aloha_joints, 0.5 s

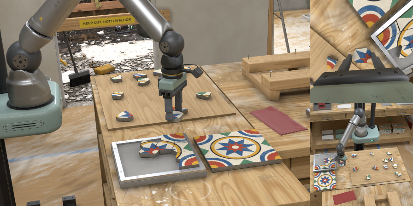R joints 10 36 -27 101 21 48 -10, 496 -261 74, 0 0 -100, -60 -80 0, 59. Torso joints 536. Base. Camera 200 -1729 723, 15 91 -38, 98 -18 -5
[0.172, 0.636, -0.467, 1.757, 0.364, 0.839, -0.167, 0.54, 0.536, 0.000, 0.000, 0.000]

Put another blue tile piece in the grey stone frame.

[0.352, 0.759, -0.613, 1.592, 0.502, 0.951, 0.200, 0.44, 0.536, 0.000, 0.000, 0.000]
